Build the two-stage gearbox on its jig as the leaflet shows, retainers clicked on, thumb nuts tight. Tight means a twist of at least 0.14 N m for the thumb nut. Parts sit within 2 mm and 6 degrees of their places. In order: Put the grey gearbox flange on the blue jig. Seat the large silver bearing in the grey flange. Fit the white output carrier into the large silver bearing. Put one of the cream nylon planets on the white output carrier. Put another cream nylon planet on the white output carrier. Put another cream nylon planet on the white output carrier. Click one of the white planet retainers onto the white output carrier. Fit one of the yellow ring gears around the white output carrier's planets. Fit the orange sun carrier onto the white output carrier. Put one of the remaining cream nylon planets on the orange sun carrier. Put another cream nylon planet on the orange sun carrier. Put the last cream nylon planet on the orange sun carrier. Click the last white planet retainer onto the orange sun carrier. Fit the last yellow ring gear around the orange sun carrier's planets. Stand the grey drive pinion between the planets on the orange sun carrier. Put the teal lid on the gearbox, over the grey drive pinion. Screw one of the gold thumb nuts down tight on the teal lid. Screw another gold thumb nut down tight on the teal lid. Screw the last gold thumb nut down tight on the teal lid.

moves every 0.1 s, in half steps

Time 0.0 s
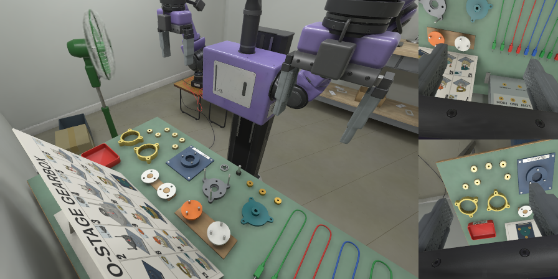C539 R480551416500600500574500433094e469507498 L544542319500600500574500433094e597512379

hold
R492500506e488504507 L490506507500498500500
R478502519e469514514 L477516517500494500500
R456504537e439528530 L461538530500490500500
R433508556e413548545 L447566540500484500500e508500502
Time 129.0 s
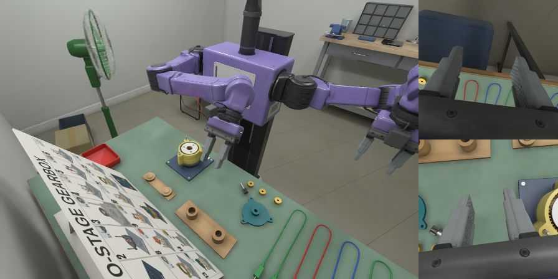C539 R508604353466579448417500555023e462572433 L611588341500600500574500433060e657572400

R549516494472444515500e470548516 Le500500500
R553516497469442514500e464550522
R554514498467440511500e461544525
R557516501468440508500e459542529
R558516503467440506500e456538533
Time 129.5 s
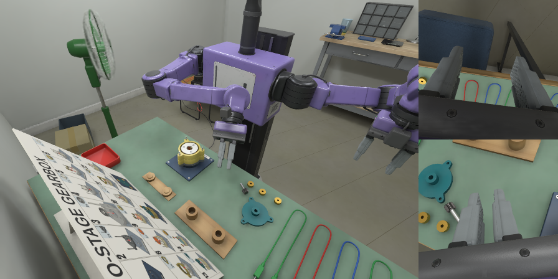C539 R518607352486563423402500519016e455581437 L611588341500600500574500433060e657572400

R558516503467440502500e455536535
R556516504466440500500e457538539
R556518502467440497500e461532537
R551518502469444496500e463534538
R538514503478460496500e474524528
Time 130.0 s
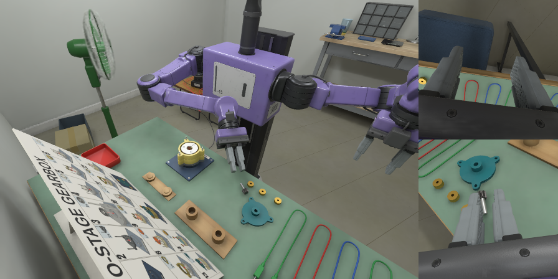C539 R529610353518544412402500479016e448588443 L611588341500600500574500433060e657572400

hold
hold
hold
hold
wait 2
R501518493500500500497
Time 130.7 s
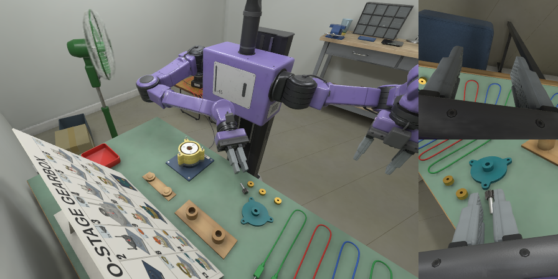C539 R531611353524541412404500473016e446590445 L611588341500600500574500433060e657572400

R502536487
R503548485
R502546487
R502536492e507522501
R502524492e506516499
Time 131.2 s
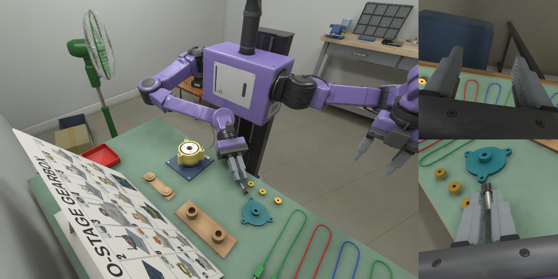C539 R531618350524541412404500473013e448593445 L611588341500600500574500433060e657572400

R504514491e504514500
R503508489
R503504489
R503502489
hold
